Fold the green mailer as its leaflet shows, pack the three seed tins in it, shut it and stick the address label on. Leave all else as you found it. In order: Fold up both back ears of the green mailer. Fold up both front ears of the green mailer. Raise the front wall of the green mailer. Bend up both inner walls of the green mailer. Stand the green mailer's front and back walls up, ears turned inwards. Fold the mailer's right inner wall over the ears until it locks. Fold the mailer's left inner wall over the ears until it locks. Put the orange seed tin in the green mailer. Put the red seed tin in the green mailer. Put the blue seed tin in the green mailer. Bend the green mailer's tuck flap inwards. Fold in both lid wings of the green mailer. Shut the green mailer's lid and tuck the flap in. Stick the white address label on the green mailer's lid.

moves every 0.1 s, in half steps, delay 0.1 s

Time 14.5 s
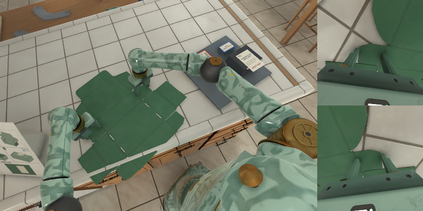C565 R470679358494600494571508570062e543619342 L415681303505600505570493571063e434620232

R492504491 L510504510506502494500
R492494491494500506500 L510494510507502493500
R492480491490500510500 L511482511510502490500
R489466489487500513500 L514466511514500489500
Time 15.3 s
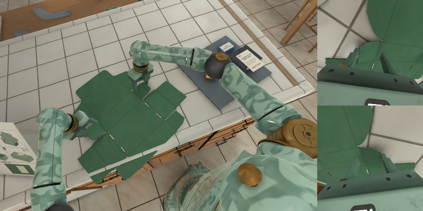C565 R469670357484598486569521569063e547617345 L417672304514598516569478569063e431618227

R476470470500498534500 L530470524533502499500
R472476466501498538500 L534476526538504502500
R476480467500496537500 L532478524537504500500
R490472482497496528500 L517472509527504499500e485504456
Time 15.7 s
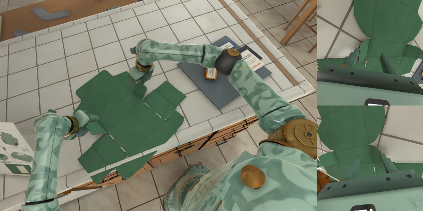C565 R465661352460591489560535572061e559618350 L421663308511591540572465560061e426619216

R511466506496498516490 L494464489517502497490
R531470528497498511500 L472468469514502497500
R542486537497496514467 L463486457511504497474
R544508541496496510500 L458508457510502496500
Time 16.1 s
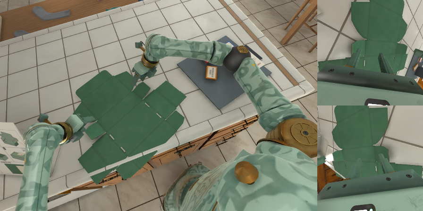C565 R469657356451586487555542572038e565618352 L418658304513586549572458555037e424618208

R541520544496498507482 L455520463509502494481
R535528541493498507500 L458528463506504494500
R534536537493498507495 L463534466506504494495
R523546523494498506500 L477546480506502494500
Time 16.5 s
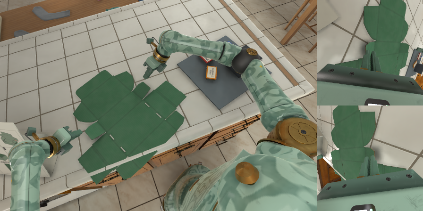C565 R478662366446582481550549571000e577624354 L408664295519582554572451550000e423624198

R510558507494496506500 L492558491506502494500
R501564501494498506500 L499564499506502494500
R500562500496498504500 L500560500506502494500
R501538499 L500538500
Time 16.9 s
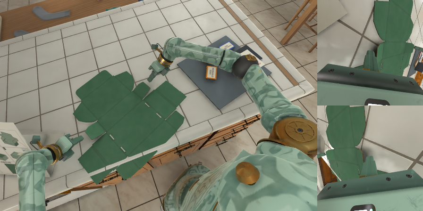C565 R479676367443579477546554570000e578632352 L407677294523579557570446546000e425632197

hold
L501498499
hold
R497498497 L504498501
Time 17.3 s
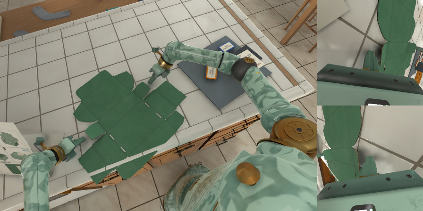C565 R479677367443579477546555570000e578633352 L407678294524578557570445546000e425632198

R482486482 L521486516
R466474466 L538472530500498500500
R462462462501500499500 L542462534497498503500
R462458462504502493500 L539458534493498504500
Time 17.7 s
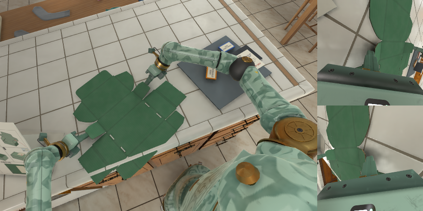C565 R474674362443579477546554570000e575632352 L412675299523579557570446547000e425631199

R461466460510506479500e445454498 L541468538477494508500
R458480457511508463500 L544482541463492511500
R458496457504506453500 L544496544455494506500
R456508456497506452500 L544510544451496498500
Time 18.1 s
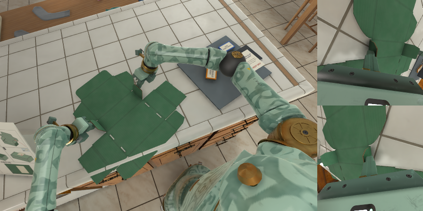C565 R465668354459590484559539571000e563623351 L421669307516590541570461559000e425623211

R458522457502504456500 L542522543455496500500
R463530460506502466500 L539530537466498506500
R477518474506500480500 L525520520482500507500
R494502491501500496500 L508504503
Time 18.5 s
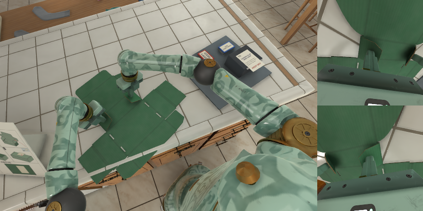C565 R457672345486598486569519570000e537617338 L429674316514598514569481569000e436617236

R514484511497500511500 L489484486510500496500
R528472526494500523500 L475470474523500492500
R535474533497498531500 L466472466533502496500
R538482535501496538500 L465480462537502503500e451514394
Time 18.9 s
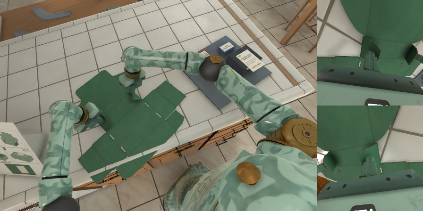C565 R460669349476596485566527569000e542617342 L425670312516596524569472567000e433617231

R538492535504496541500 L463492460541504504500
R544498533506496534510 L466498457535504504510
R562496514500500494509 L485496436497500500509
R583490490493504456520 L509490415456496496517
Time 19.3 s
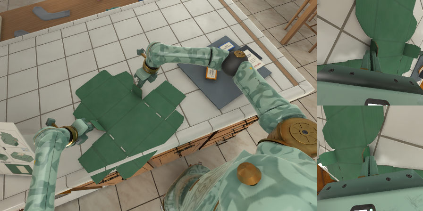C565 R470667356455588486557540572010e565623351 L418669303514588545571459557010e425623208

R596490464495504449500 L538492405448496496500
R598498440499502459527e532458510 L561500403459498498512
R592504423503502475500 L577506407475498503500
R585508413504502484539 L585510413483500506513
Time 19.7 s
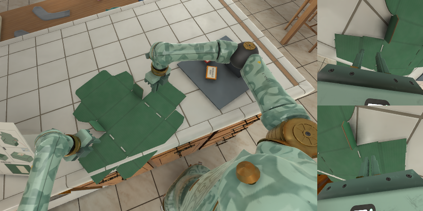C565 R492667344484598487569521570015e574614354 L430668281514598516569479569034e422614199

R582512410506500489500 L589514417489500506500
R579514410504500490514 L591514421491500506513
R578514411504500490500 L588514421491500506500
R572512417506500492500 L582512424490500504500
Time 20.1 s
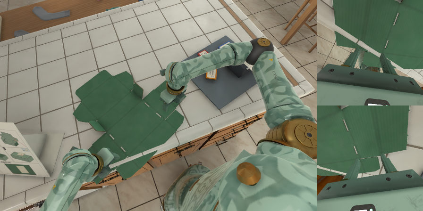C565 R507669327489599491570514570060e582612355 L447670266509599511570486570060e422613191

R547506448 L552508454
L518502485
L501500499497500500500
hold
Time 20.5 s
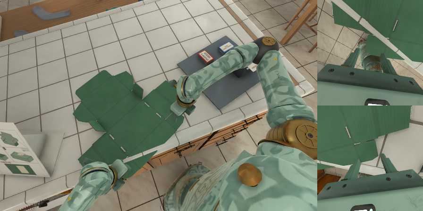C565 R515670319492599493570511570060e585611355 L456672257507599508570489571060e422612188

hold
hold
hold
R500526500 L506526509
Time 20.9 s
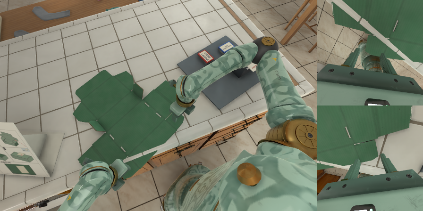C565 R515670319492599493570511570060e585611355 L456672257507599507570490571060e422612188

R501550499500498500500 L510548516
R501546499 L507546513
R499528499500500500500 L503530506
R496512493 L507514504
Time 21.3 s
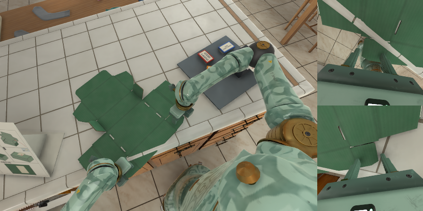C565 R515679319493599492570511571060e584617355 L457681260507599507570490571060e422617192

R490504487 L511502509
R487504484 L513498513
R484504484 L511500511
R487504487 L508500509
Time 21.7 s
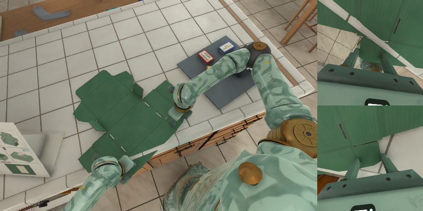C565 R514679317494600494570508571064e581616355 L459681262506600507570491571064e422617195

hold
hold
R490490490493500507500 L510488507506500494500
R489476489490500510506 L510476507509500492506
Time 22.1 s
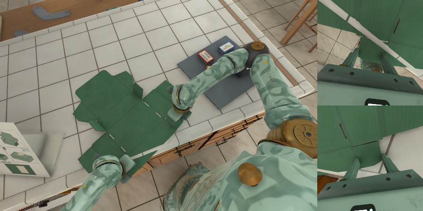C565 R513679317494600494570508571064e580616355 L459681262506600507569491571065e422617195

R489466486486500514500 L514466509513502487500
R489462483484500515500 L517462511516502485500
R486462480483500517500 L520462514517500483500
R482464479483502517500 L523466517517500483500
